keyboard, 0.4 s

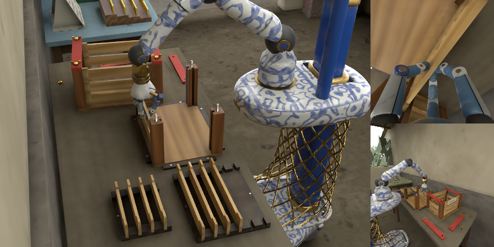R -147 1060 1494, 5 100 0, -96 5 -29, 5, tips 0 -14 146, 5 6 143, -6 6 142. Base. Camera 1953, 0 59 80, 100 0 0

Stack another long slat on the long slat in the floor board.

> f1 z5 thumb 0 -17 8 index 13 10 9 middle -13 10 9
